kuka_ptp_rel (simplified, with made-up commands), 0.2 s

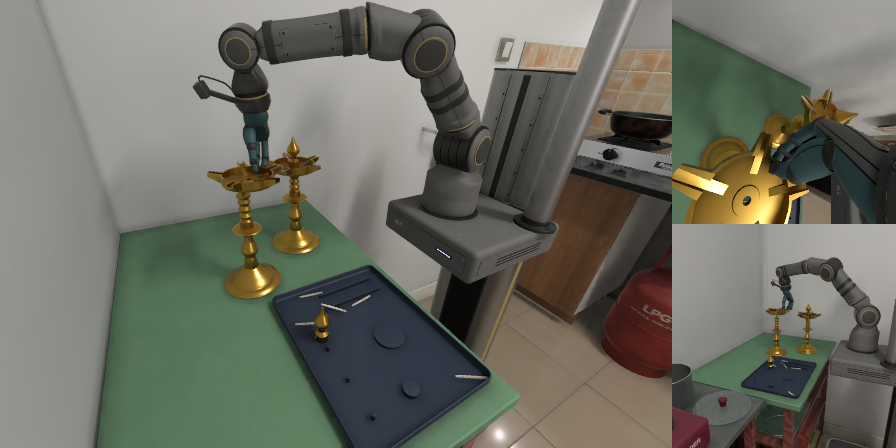R joints -12 36 -40 70 11 86 98, 511 -124 261, 18 38 -90, -52 -74 -42, 0, tips 13 33 105, 18 46 105, 4 45 105. Torso joints 575. Base. Camera 664 483 467, -44 -76 -48, -88 48 4

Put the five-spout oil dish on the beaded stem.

PTP_REL {A1 1.47, A2 1.12, A3 0.29, A4 -1.57, A5 0.66, A6 -0.09, A7 -0.92}
GRIP(0.3)
